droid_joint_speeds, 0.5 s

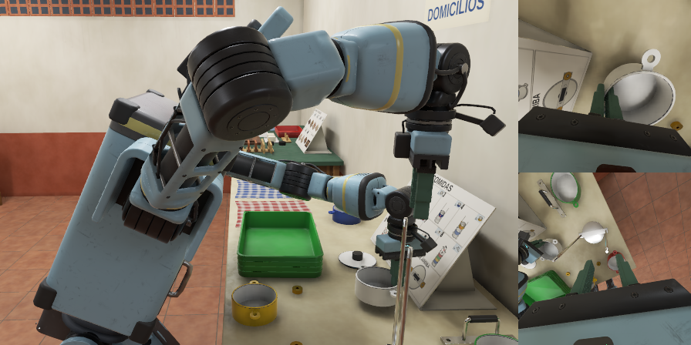R joints -1 136 38 92 131 -90 46, 480 -342 369, -1 1 -100, -30 -95 0, 40. L joints 99 -6 -70 47 63 -93 -32, 599 -30 57, 0 -1 -100, -99 -14 0, 4. Torso joints 411. Base. Camera 189 -928 580, 7 97 -25, 100 -7 0

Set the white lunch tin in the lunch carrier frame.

[0.00, 0.00, 0.00, 0.00, 0.00, 0.00, 0.00, 0.63, 0.14, 0.12, 0.05, 0.28, 0.12, -0.21, 0.21, 1.00, 0.000, 0.000, 0.000, 0.000]
